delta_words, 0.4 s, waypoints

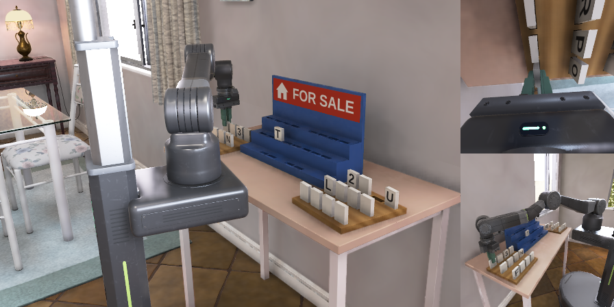R -41 551 1992, 0 100 -1, -85 0 -53, 11. Base. Camera 1391, -2 33 94, 100 5 0

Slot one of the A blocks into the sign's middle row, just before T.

R up 18 close 11 B500500500
